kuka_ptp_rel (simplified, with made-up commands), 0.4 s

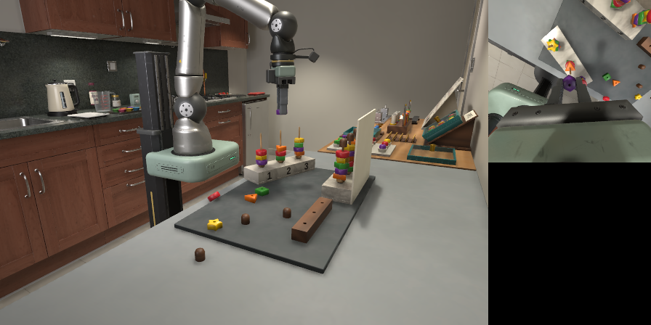R joints -22 1 -30 118 1 61 -43, 416 -49 208, 0 0 -100, 57 -82 0, 24. Torso joints 502. Base. Camera 761 -892 314, -47 84 -28, 87 49 -2

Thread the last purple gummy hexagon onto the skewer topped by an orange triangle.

PTP_REL {A1 1.07, A2 2.92, A3 -0.03, A4 4.09, A5 1.93, A6 -6.61, A7 -2.29}
GRIP(22.6)
